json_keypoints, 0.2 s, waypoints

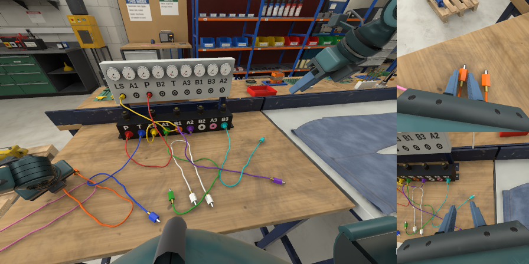R 459 -372 301, 51 13 -85, 25 -97 1, 32. L 432 444 16, 39 47 -79, 78 -62 1, 21. Base. Camera 114 -13 451, 77 -11 -63, -15 -99 0
{"right": {"points": [397.2, -387.6, 402.8, 452.2, -347.1, 300.8, 465.5, -397.7, 301.2]}, "left": {"points": [384.9, 387.3, 110.5, 447.8, 431.6, 16.1, 415.9, 456.8, 15.5]}, "base": [0.0, 0.0, 0.000]}

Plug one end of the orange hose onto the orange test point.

{"right": {"points": [397.6, -387.5, 402.7, 452.6, -346.9, 300.7, 465.8, -397.6, 301.1]}, "left": {"points": [385.7, 387.7, 109.8, 440.7, 437.7, 15.0, 424.8, 450.4, 14.7]}}
